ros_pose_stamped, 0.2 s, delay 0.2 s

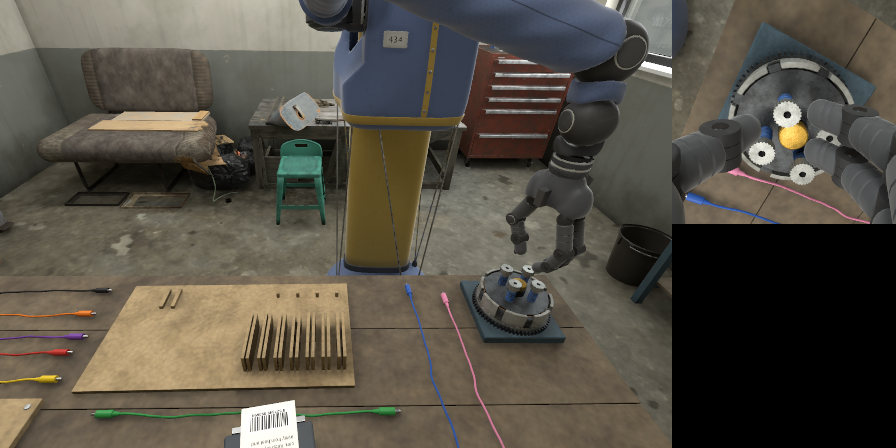R 687 194 147, 1 1 -100, 90 44 2, 31, tips 0 -28 177, 15 26 178, -15 26 178. Base. Camera 1228 -190 579, -82 -1 -57, -2 100 1
pose: {position: {x: 0.6867, y: 0.1939, z: 0.1465}, orientation: {x: 0.527, y: 0.850, z: 0.008, w: 0.004}}
gripper: {position: 0.0315}
thumb: {thumb_x: 0.0000, thumb_y: -0.0279, thumb_z: 0.1769}
index: {index_x: 0.0152, index_y: 0.0257, index_z: 0.1782}
middle: {middle_x: -0.0152, middle_y: 0.0264, middle_z: 0.1785}
base: {forward: 0.0000, left: 0.0000, turn_left: 0.000}

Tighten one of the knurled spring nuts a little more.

pose: {position: {x: 0.6951, y: 0.1857, z: 0.1891}, orientation: {x: 0.481, y: 0.877, z: 0.005, w: 0.005}}
gripper: {position: 0.1057}
thumb: {thumb_x: 0.0000, thumb_y: -0.0668, thumb_z: 0.1771}
index: {index_x: 0.0152, index_y: 0.0658, index_z: 0.1784}
middle: {middle_x: -0.0152, middle_y: 0.0652, middle_z: 0.1787}
base: {forward: -0.0001, left: 0.0000, turn_left: 0.000}
